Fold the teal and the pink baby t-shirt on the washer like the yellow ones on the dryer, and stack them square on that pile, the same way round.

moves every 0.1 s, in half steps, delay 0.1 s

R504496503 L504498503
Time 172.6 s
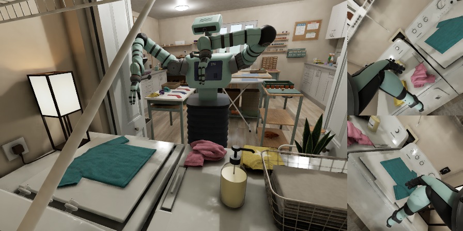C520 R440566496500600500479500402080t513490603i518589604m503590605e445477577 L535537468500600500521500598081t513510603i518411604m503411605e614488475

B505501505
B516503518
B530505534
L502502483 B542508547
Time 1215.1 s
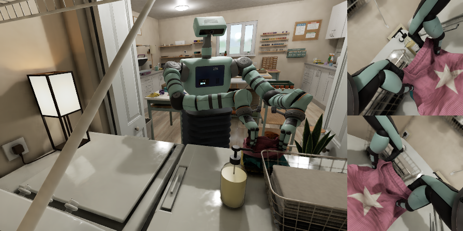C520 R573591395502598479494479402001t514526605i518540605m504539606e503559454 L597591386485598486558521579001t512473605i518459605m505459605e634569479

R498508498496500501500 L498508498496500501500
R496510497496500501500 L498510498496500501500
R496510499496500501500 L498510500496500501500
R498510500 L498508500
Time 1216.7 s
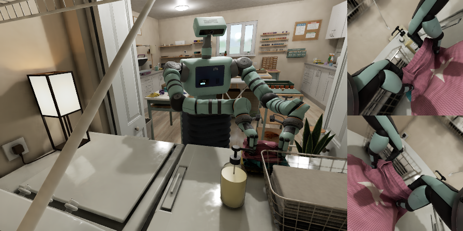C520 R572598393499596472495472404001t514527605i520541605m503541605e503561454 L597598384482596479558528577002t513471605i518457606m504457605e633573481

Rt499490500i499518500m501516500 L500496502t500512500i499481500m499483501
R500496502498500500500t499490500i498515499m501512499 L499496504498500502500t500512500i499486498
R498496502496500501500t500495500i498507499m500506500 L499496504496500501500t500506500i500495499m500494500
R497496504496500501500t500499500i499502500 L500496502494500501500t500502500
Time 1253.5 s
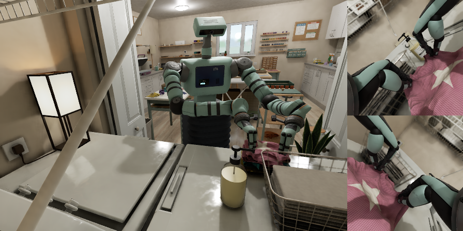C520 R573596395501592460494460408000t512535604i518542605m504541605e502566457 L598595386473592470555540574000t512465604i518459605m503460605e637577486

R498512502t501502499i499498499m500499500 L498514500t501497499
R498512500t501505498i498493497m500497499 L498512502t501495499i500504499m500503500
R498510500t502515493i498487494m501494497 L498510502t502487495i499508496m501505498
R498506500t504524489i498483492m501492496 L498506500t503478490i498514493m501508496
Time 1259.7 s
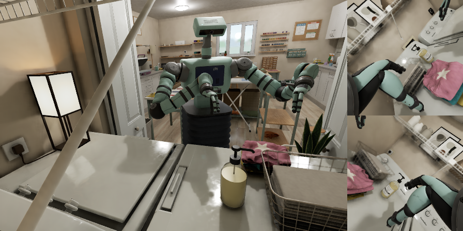C520 R541566426502587451503451413080t512489603i518587605m503590605e474574466 L618562409478593470554537576081t513511603i518414605m503410605e661568496

R482492512e477492503 L502488514500498500500
R486494510498500500500 L500490512
L499492506
hold
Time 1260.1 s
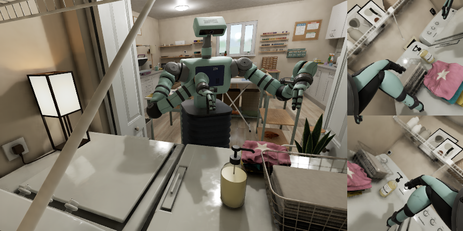C520 R538564428503587450504450414080t512489603i518587605m503590605e470574467 L619559411479593470553537576081t513511603i518414605m503410605e663568498

hold
hold
hold
hold
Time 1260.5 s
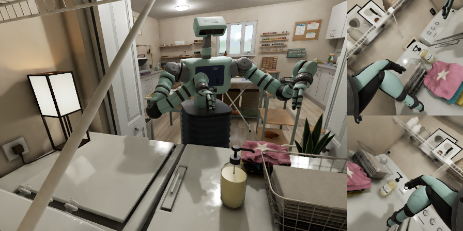C520 R538565428502587450504450414080t512489603i518587605m503590605e470574467 L619559411479593470553537576081t513511603i518414605m503410605e663568498

hold
hold
hold
hold
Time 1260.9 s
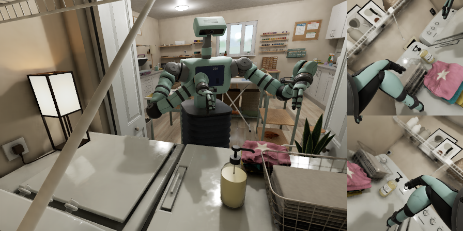C520 R538565428502587450504450414080t512489603i518587605m503590605e470574467 L619559411479593470553537576081t513511603i518414605m503410605e663568498

hold
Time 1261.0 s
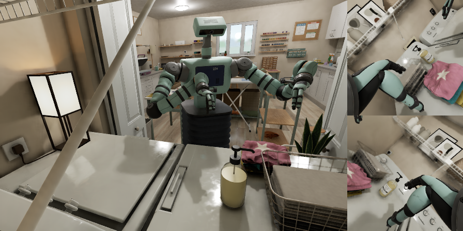C520 R538565428502587450504450414080t512489603i518587605m503590605e470574467 L619559411479593470553537576081t513511603i518414605m503410605e663568498

hold
hold
hold
hold
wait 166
done
